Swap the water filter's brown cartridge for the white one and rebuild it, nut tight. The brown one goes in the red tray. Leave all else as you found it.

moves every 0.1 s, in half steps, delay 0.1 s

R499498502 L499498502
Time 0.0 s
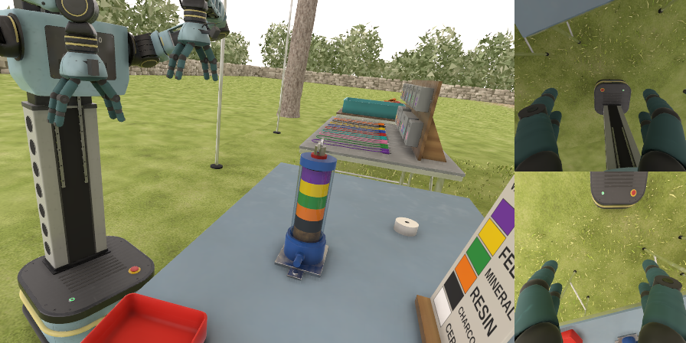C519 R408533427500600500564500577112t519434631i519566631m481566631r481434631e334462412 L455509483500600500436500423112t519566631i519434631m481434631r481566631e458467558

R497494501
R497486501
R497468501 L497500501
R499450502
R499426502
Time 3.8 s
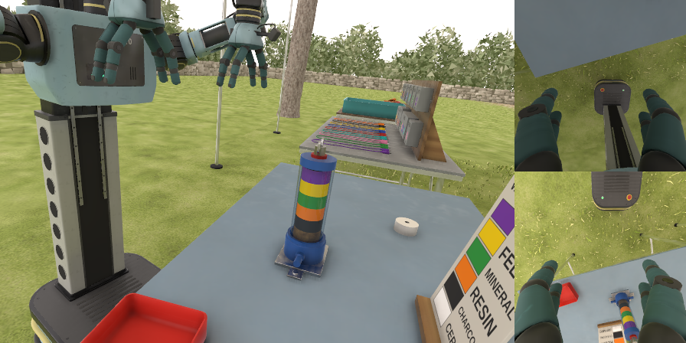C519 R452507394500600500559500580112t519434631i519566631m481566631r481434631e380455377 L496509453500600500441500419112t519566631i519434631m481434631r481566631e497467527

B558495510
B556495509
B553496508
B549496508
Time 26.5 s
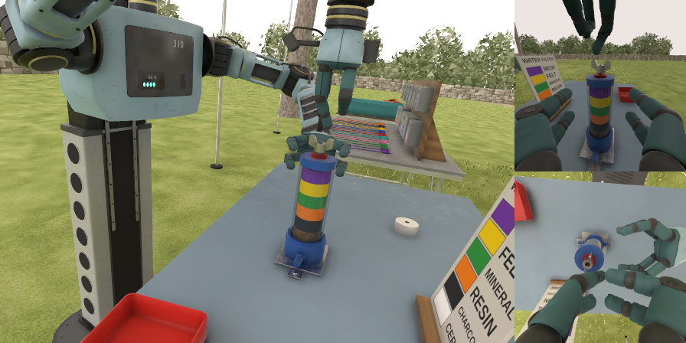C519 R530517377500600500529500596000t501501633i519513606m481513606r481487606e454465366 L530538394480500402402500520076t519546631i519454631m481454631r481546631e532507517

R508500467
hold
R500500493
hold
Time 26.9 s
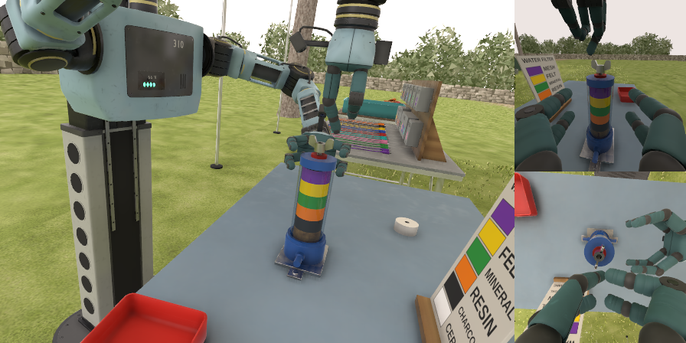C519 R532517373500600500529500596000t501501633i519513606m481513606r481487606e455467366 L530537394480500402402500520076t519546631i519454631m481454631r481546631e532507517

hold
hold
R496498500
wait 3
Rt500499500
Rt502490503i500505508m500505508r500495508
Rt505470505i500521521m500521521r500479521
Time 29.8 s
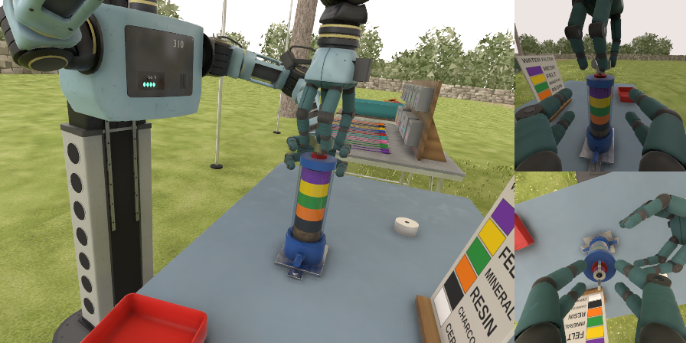C519 R527523375500600500558500582031t519477631i519524631m481526632r481474632e451465362 L530538393480500402402500520076t519546631i519454631m481454631r481546631e532507517

Ri500496500m500494500r500506500
Rt500506498i500494498m500494498r500506498
Rt500501500i500499500m500497500r500503500
Rm500499500r500501500
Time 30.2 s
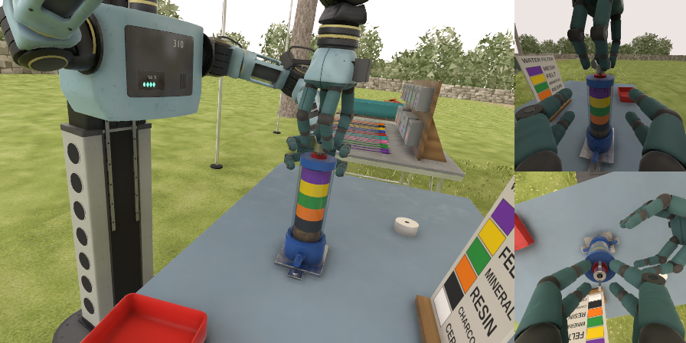C519 R527523374500600500558500582023t519480631i519520631m481520631r481480631e451465361 L530538393480500402402500520076t519546631i519454631m481454631r481546631e532507517

hold
Rt500499500
L497498498
L495498490
L492500479
L490500459
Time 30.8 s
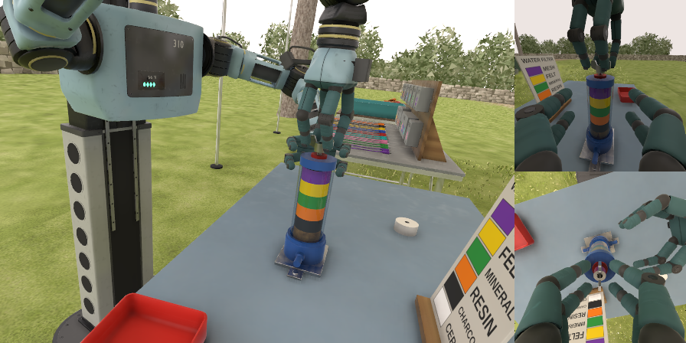C519 R527523375500600500558500582024t519480631i519520631m481520631r481480631e451465361 L530538392480500402402500520076t519546631i519454631m481454631r481546631e533507516

L486500442
L485498432
L483500431
L486500442
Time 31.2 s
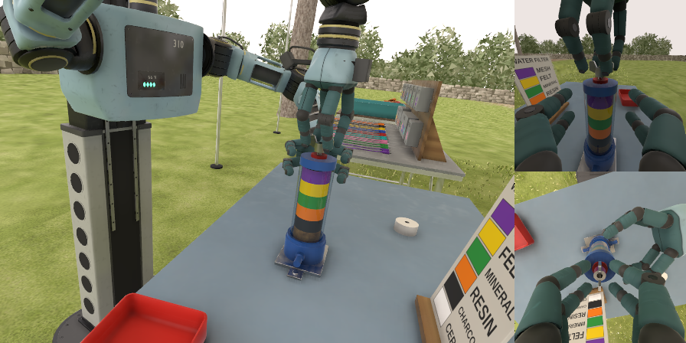C519 R527523374500600500558500582024t519480631i519520631m481520631r481480631e451465361 L528538382480500402402500520076t519546631i519454631m481454631r481546631e534510507

L488498458
L493498477
hold
hold
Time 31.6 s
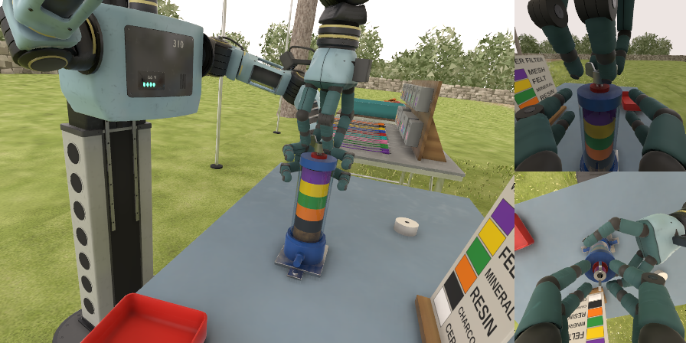C519 R527523374500600500558500582024t519480631i519520631m481520631r481480631e450465361 L526538376480500402402500520076t519546631i519454631m481454631r481546631e534512502

Rt500505500i500495500m500495500r500505500 Lt500495499i500506500m500506500r500493500
Lt500489499i500512500m500512500r500487500
Rt500505500i500495500m500495500r500505500 Lt500489500i500512500m500512500
Rt500505500i500495500m500495500r500505500 Lt500488500i500512500m500512500r500488500
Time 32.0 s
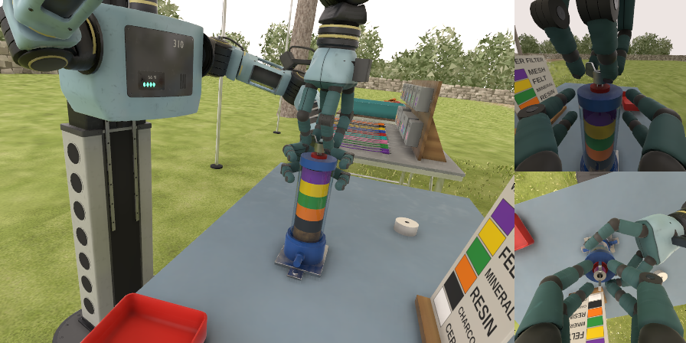C519 R527523374500600500558500582016t519484631i519516631m481516631r481484631e450465361 L527538376480500402402500520059t519538631i519463631m481463631r481537631e534512502

Rt500505500i500495500m500495500r500505500 Lt500491500r500493500
Rt500505500i500495500m500495500r500505500 Lt500496499i500507499m500507499r500493499
Rt500505500i500495500m500495500r500505500 Lt500491498i500517497m500517497r500483497
Rt500505500i500495500m500495500r500505500 Lt500485496i500527493m500526493r500474493
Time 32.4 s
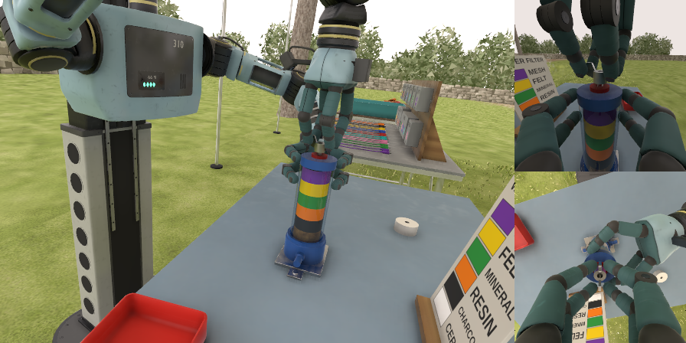C519 R527523374500600500558500582005t519490631i519511631m481511631r481489631e450465361 L527538376480500402402500520053t519534631i519465631m481465631r481534631e534512502

Rt500505500i500495500m500495500r500505500 Lt500485497m500526494
Rt500501499i500498499m500498499r500502499
Rt500506497i500490495m500490495r500510495
Rt500511494i500481490m500482490r500518490
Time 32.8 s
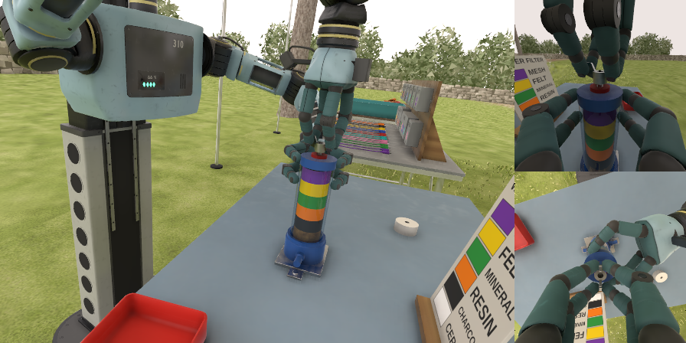C519 R527523374500600500558500582001t519492631i519509631m481508631r481492631e450465361 L527538376480500402402500520051t519533630i519466631m481466631r481533631e534512502

Rt500515491i500476486m500477486r500523486
R497496501t500515492r500522487
R497492501i500478487m500478487
hold
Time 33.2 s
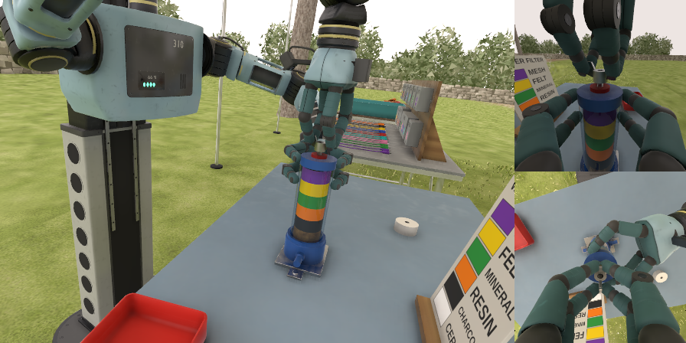C519 R527523374500600500558500582000t519493630i519507631m481507630r481493630e450465361 L527538376480500402402500520051t519533630i519466631m481466631r481533631e534512502

hold
hold
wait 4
R497486501
R496472500
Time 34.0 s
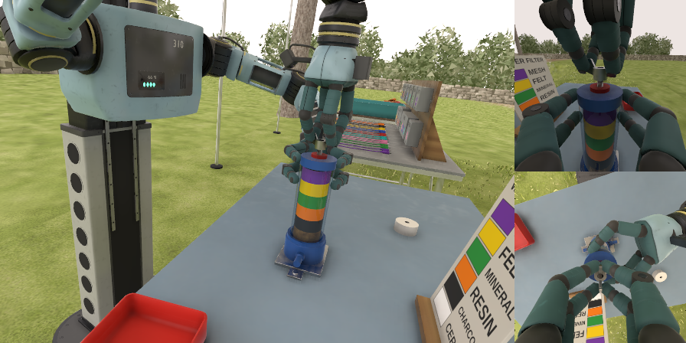C519 R527522374500600500558500582000t519493630i519507630m481507630r481493630e450465362 L527538376480500402402500520051t519533630i519466631m481466631r481533631e534512502

R487454495
R472446488
R457452481
R445470474 L497498501
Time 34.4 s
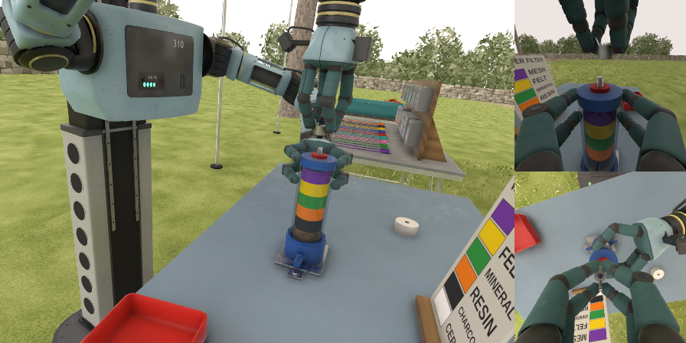C519 R523514373501600500558499582000t519493630i519507630m481507630r481493630e447461360 L527538376480500402402500520051t519533630i519466631m481466631r481533631e534512502

R435508468 L497486501
R428544464 L497472501
R433566467 L498450499
R444568473 L497436501
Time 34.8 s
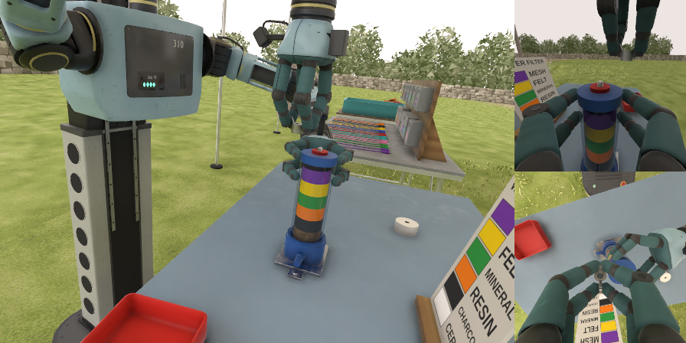C519 R512519367501600500558499582000t519493630i519507630m481507630r481493630e437461352 L527534376480500402402500520051t519533630i519466631m481466631r481533631e534510503

R456560480 L497426501
R463558485 L496422502
R459570483e478516478 L497422501
R454590479499502502500e478524475 L497422501
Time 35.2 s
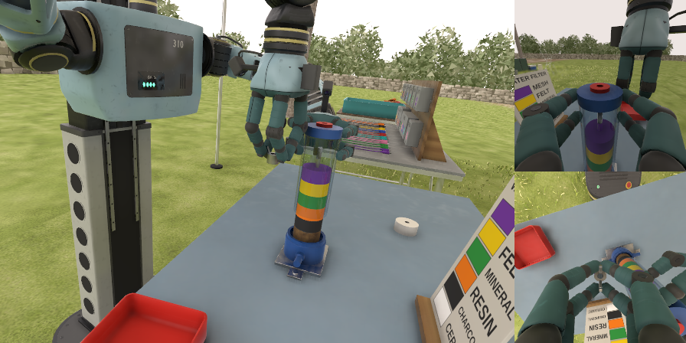C519 R506530364501600500558499582000t519493630i519507630m481507630r481493630e431464346 L527522376480500402402500520051t519533630i519466631m481466631r481533631e535503505

R452610478e481532473 L497424501
R458624480t500513494e490544473 L497424501
R470632487e507548481 L497422501
R483632494 L497422501
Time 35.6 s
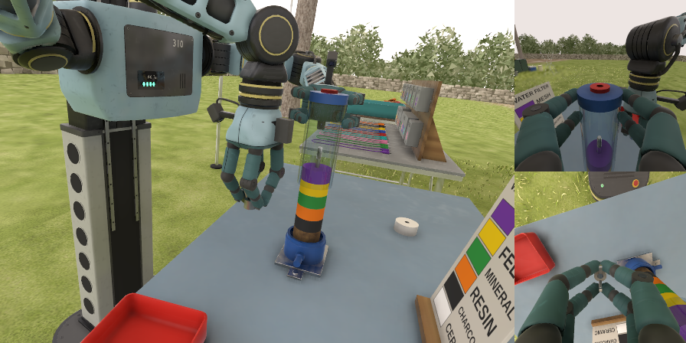C519 R499551360500600500558500581000t519493630i519507630m481507630r481493630e429470342 L526509376480500402402500520051t519533630i519466631m481466631r481533631e535495505

R494620499 L499422502
R497602501e526564492 L503426502
R499572502 L517438499
R497546501 L534454494
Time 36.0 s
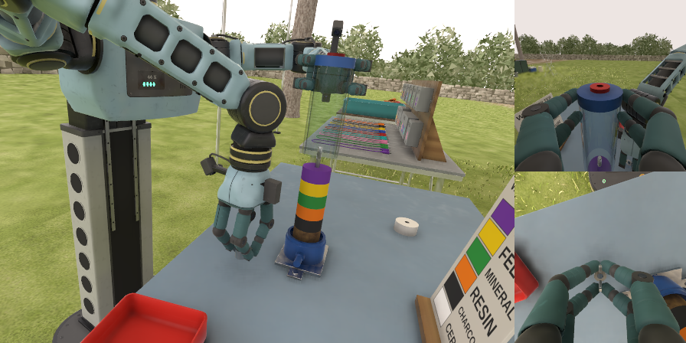C519 R498569360499600500558500581000t519493630i519507630m481507630r481493630e433479341 L527496376480500402402500520051t519533630i519466631m481466631r481533631e535486506

R497522501 L547472491
Rt500510495i500483491m500483491r500517491 L556486489
Rt500504499i500494498m500494498r500506498 L560496489
R499498502t500499500i500501500m500501500r500499500 L560498489
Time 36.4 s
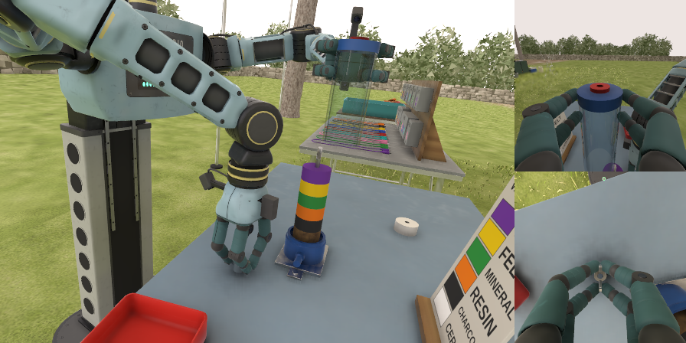C519 R498572360500600500558500581000t519493630i519508631m481507631r481493631e433481340 L537493374480500402402500520051t519533630i519466631m481466631r481533631e534479502

Rt500497500i500503500m500503500r500497500 L560500489
Rt500495500i500505500m500505500r500495500 L560502489
R499490502t500482500i500517500m500518500r500482500 L562510490
R499480502t500472500i500527500m500528500r500472500 L562524490
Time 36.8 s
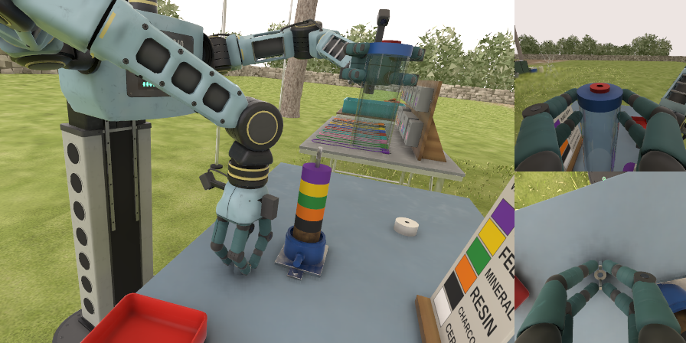C519 R498572360500600500558500581011t519486631i519514631m481513631r481487631e433481340 L547494372480500402402500520051t519533630i519466631m481466631r481533631e533477496

R499464502t500477500m500524500r500476500 L552548491
R497450501 L537570492
R499440502 L521590496
R497436501m500502500r500498500 L509600501
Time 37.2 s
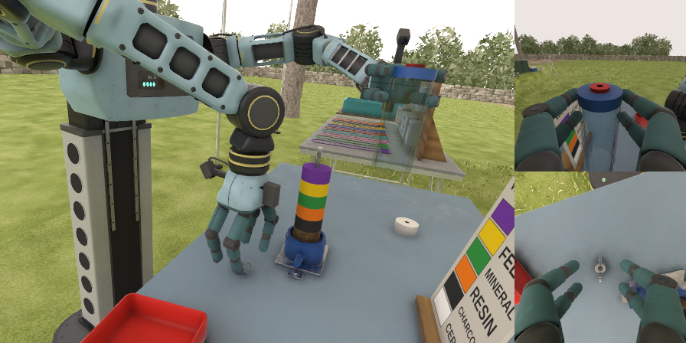C519 R498565360500600500558500581057t519464631i519536631m481536631r481464631e431478340 L555504370480500402402500520051t519533630i519466631m481466631r481533631e534483491

R499448502 L499606502
R497462501 L496608502
R499480502 L496610502
L499608502
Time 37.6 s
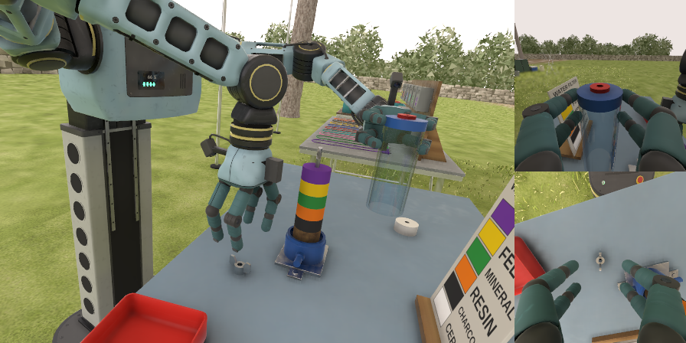C519 R498557360500600500558500581058t519463631i519537631m481537631r481463631e429475340 L555523370480500402402500520051t519533630i519466631m481466631r481533631e535494488

L499608502
L497604501
L496588502
L496568502
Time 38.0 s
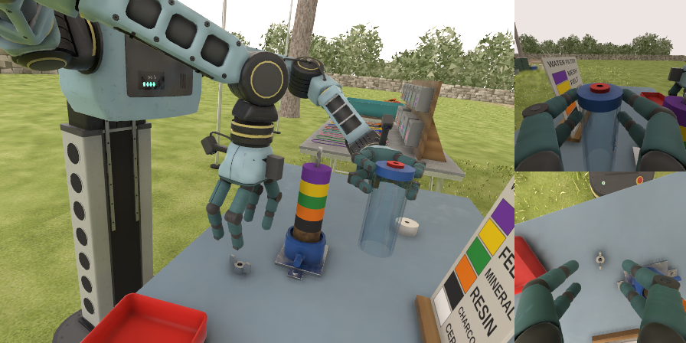C519 R498557360500600500558500581058t519463631i519537631m481537631r481463631e429475340 L556541370480500402402500520051t519533630i519466631m481466631r481533631e533505483

L496544502
L498528503
hold
L497504501
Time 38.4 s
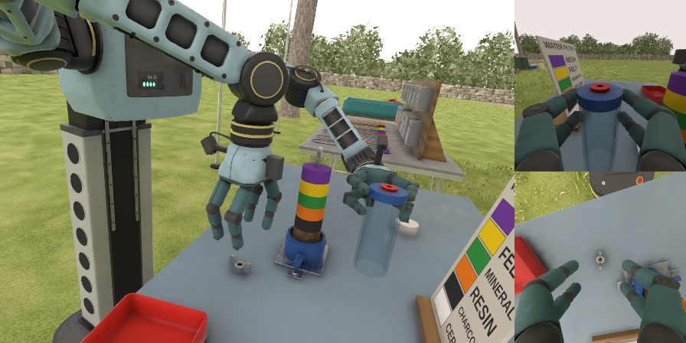C519 R498557360500600500558500581058t519463631i519537631m481537631r481463631e429475340 L555548370480500402402500520051t519533630i519466631m481466631r481533631e532509481

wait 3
Lt500493499i500513498m500513498r500487498
Lt500501500i500501500m500499500r500499500
Lt500502500i500498500m500498500r500502500
Lt500504500i500496500m500496500r500504500
Lt500507500i500493500m500493500r500508500
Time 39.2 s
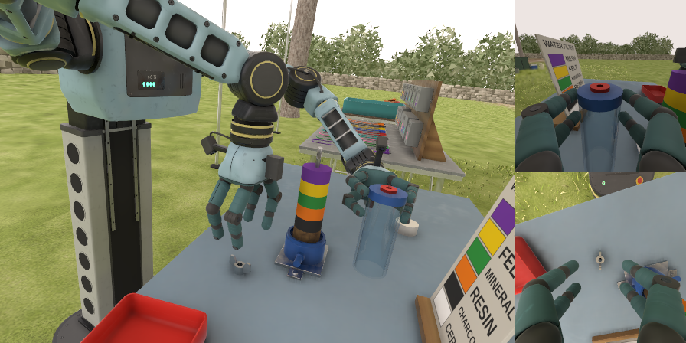C519 R498557360500600500558500581058t519463631i519537631m481537631r481463631e429475340 L555548370480500402402500520056t519536630i519463631m481463631r481536631e532510481

Lt500508500i500493500m500493500r500508500
Lt500505501i500496500m500496500r500505500
hold
L499498509
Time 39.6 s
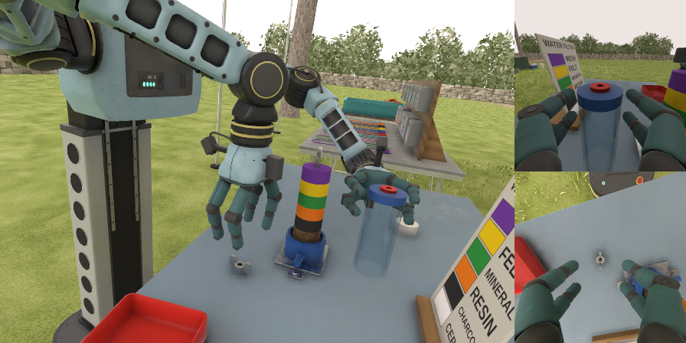C519 R498557360500600500558500581058t519463631i519537631m481537631r481463631e429475340 L555548370480500402402500520069t519543631i519458631m481458631r481542631e532510481

L502498520
L504498540
L509498563
L502500578
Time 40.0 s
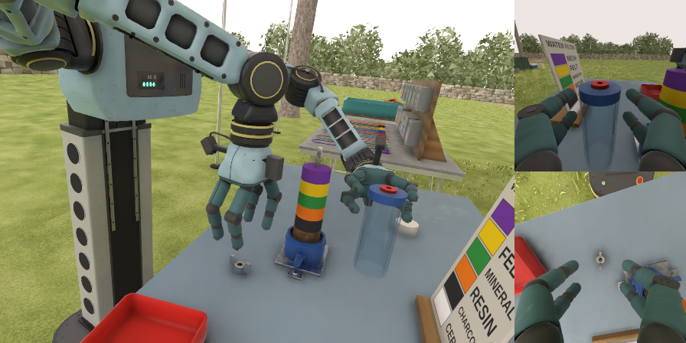C519 R498557360500600500558500581058t519463631i519537631m481537631r481463631e429475340 L556548375481500402402500519069t519543631i519458631m481458631r481542631e533509486

L485504575
L452512560
R497498501 L418518544
L393524531
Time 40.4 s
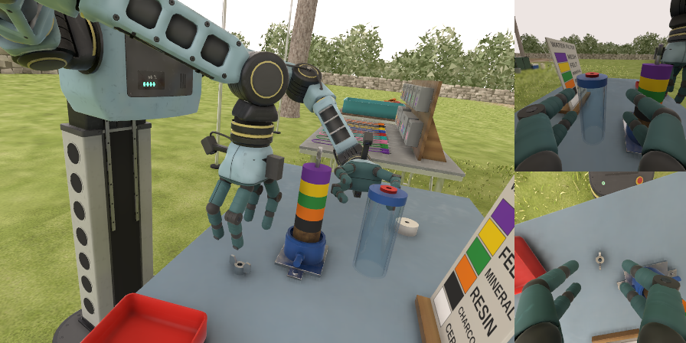C519 R498557360500600500558500581058t519463631i519537631m481537631r481463631e429475340 L551550386481500402402500519068t519543631i519458631m481458631r481542631e535508499

L382526525
L391524511
L408520489
L435512461
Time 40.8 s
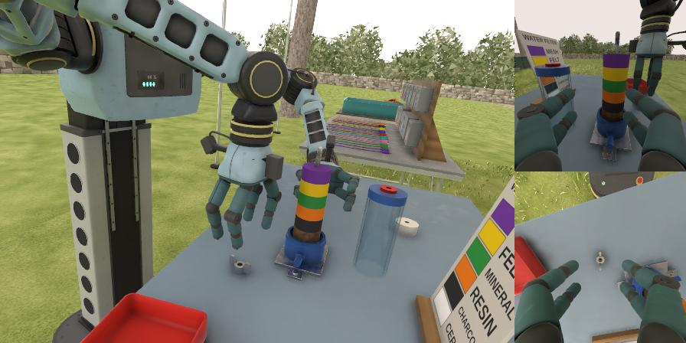C519 R498557360500600500558500581058t519463631i519537631m481537631r481463631e429475340 L533554389481500402402500519069t519543631i519458631m481458631r481542631e533512506

L456506437
L474502431
L484498441
L489500463
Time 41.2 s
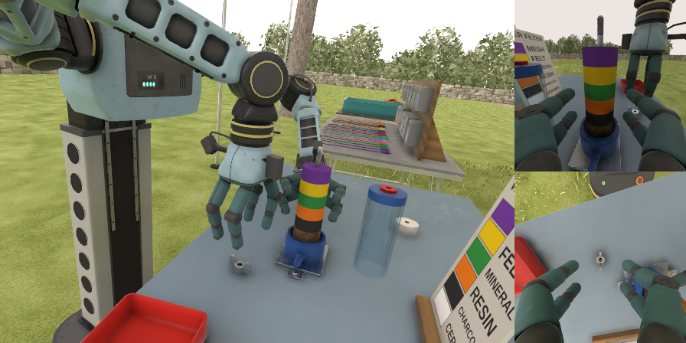C519 R498557360500600500558500581058t519463631i519537631m481537631r481463631e429475340 L527555378480500402402500520068t519543631i519458631m481458631r481542631e532516498

L494498483
hold
hold
Lt500489500i500512500m500512500r500488500
hold
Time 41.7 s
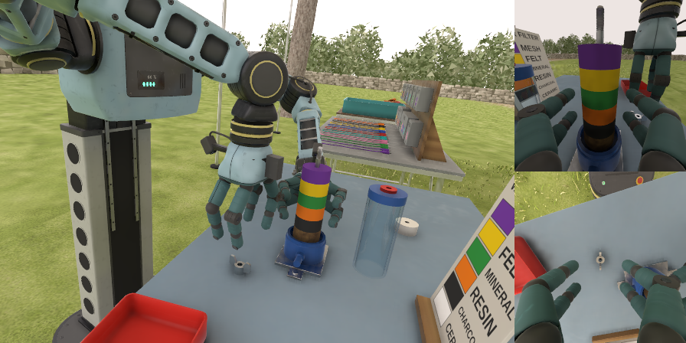C519 R498557360500600500558500581058t519463631i519537631m481537631r481463631e429475340 L526555376480500402402500520068t519542631i519458631m481458631r481542631e532517496

Lt500489500i500512500m500512500r500488500
Lt500488500i500512500m500512500r500488500
Lt500494500i500505500m500505500r500495500
Lt500497499i500506499m500506499r500494499
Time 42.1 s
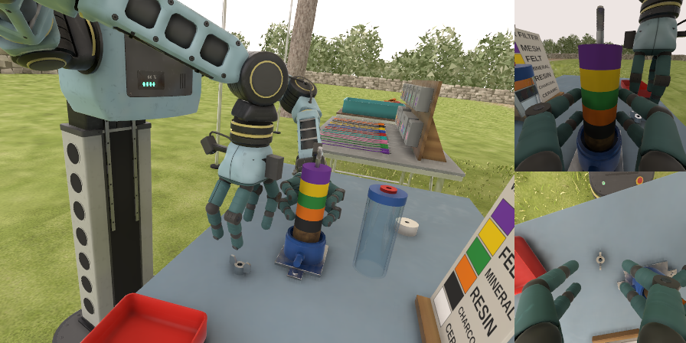C519 R498557360500600500558500581058t519463631i519537631m481537631r481463631e429475340 L526555376480500402402500520043t519529632i519470631m481470631r481529631e532517496

Lt500492497i500516496m500516496r500485496
Lt500486495i500525492m500525492r500476492
hold
hold
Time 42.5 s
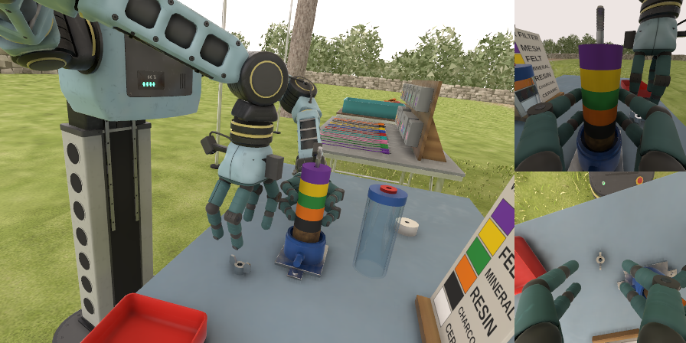C519 R498557360500600500558500581058t519463631i519537631m481537631r481463631e429475340 L526555376480500402402500520040t519528630i519471631m481471631r481528631e532517496

hold
hold
L500498504
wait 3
L500486504
L500472504
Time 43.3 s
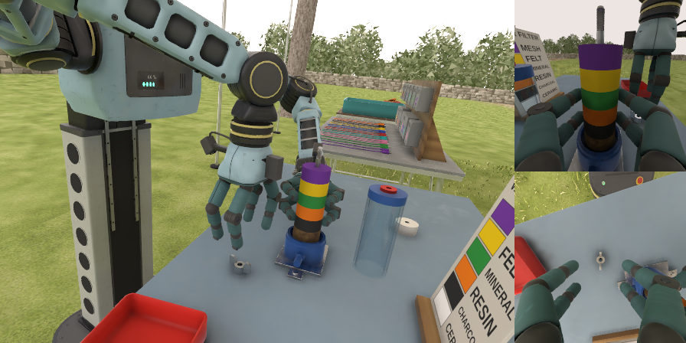C519 R498557360500600500558500581058t519463631i519537631m481537631r481463631e429475340 L526555376480500402402500520040t519528630i519471631m481471631r481528631e532517496

L500450504
L500434504
R503498507499496495500 L498424503
R508498510496492488500 L498422503
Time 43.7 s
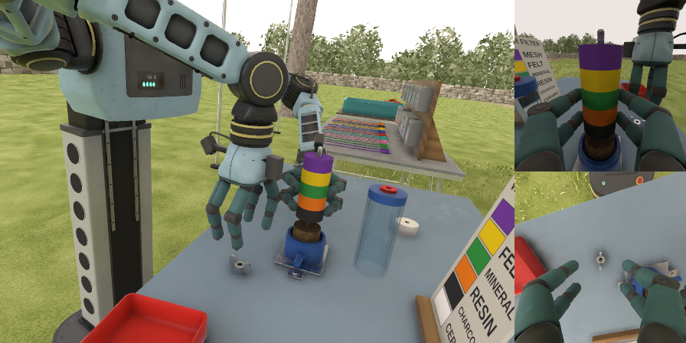C519 R498557360500600500558500581058t519463631i519537631m481537631r481463631e429475340 L526547376480501402402500520040t519528630i519471631m481471631r481528631e534512499

R518498517492484479500 L498420503
R523498523490480471500 L498420503
R527496528488476465500 L498420503
R529496529488474462500 L498420503
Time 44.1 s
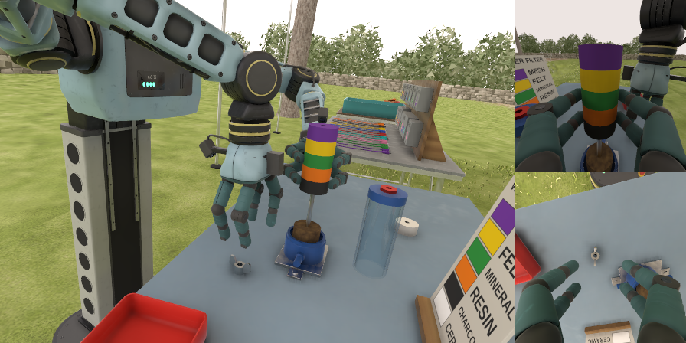C519 R502557362513599496551497586058t519463631i519537631m481537631r481463631e427474340 L526534376480501402402500520040t519528630i519471631m481471631r481528631e535506502

R529498529488472462500e489514491 L498422503
R531498530488472462500e488522488 L500424504
R529500529488474462500e487540483 L501436510
R530498527488474462500e485550482 L505448519
